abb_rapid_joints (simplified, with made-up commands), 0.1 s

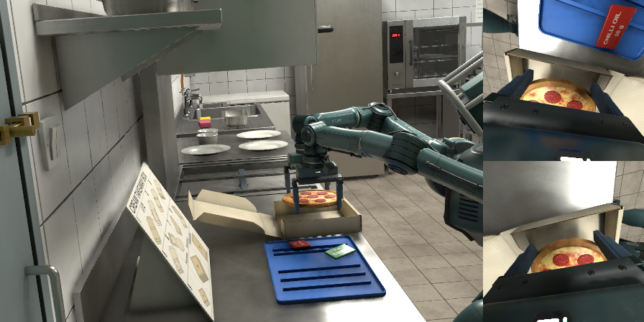R joints 132 52 -124 90 -62 89 120, 476 -309 84, 1 7 -100, -100 -2 -1, 110. L joints 118 -17 -108 46 -50 88 150, 474 -145 86, -1 -7 -100, 100 2 -1, 110. Torso joints 249. Base. Camera 746 1438 575, -4 -98 -21, -100 5 -7
T_ROB_R: MoveAbsJ [132.5,51.8,-123.6,90.3,-62.2,89.3,120.3], v10, fine, tool0;
T_ROB_R: g_MoveTo 110.0;
T_ROB_L: MoveAbsJ [118.0,-17.1,-107.9,46.1,-50.5,88.2,150.3], v10, fine, tool0;
T_ROB_L: g_MoveTo 110.0;
Set_torso [249.2];
Set_base [0.0,0.0,0.0];

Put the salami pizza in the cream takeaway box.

T_ROB_R: MoveAbsJ [132.3,52.0,-123.4,90.0,-61.1,89.8,119.8], v20, fine, tool0;
T_ROB_R: g_MoveTo 109.7;
T_ROB_L: MoveAbsJ [118.1,-17.8,-107.6,45.7,-50.6,86.5,151.5], v80, fine, tool0;
T_ROB_L: g_MoveTo 109.7;
Set_base [0.0,-0.1,0.0];
